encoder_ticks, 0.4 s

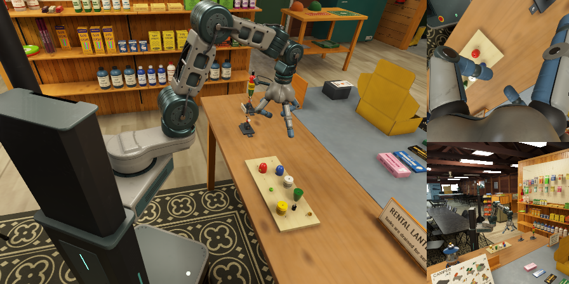R joints 46 4 16 102 -1 62 7, 419 -407 985, 0 1 -100, 56 -83 0, 35, tips 0 -25 128, 124 0 138, 0 29 129, -124 0 138. Torso joints 591. Base. Camera -453 -452 1505, 76 25 -60, 33 -94 2
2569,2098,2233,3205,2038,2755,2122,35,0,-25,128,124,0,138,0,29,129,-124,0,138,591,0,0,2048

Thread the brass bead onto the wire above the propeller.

2678,2104,2264,3241,2045,2687,1870,22,0,-19,126,123,0,138,0,21,125,-123,0,139,591,0,0,2048
